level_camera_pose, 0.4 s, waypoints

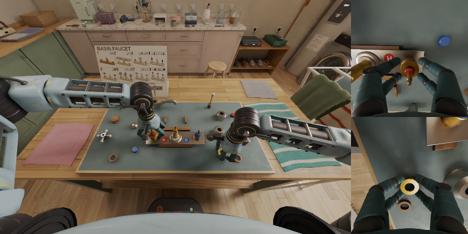R 205 495 201, 0 100 0, 12 0 99, 18, tips 19 -17 131, 19 18 131, -19 19 131, -19 -19 131. L -102 458 270, 0 100 0, -100 0 -1, 34, tips 19 25 131, 19 -25 131, -19 -25 131, -19 25 131. Base. Head 0 51. Camera 534, 0 78 63, 100 0 0
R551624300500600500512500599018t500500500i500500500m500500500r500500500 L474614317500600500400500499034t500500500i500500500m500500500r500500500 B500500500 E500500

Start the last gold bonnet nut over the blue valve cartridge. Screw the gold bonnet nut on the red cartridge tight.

R551624300500600500512500599000t500510495i500483492m500483492r500518492 L474615317500600500400500499011t500488500i500512500m500511500r500489500
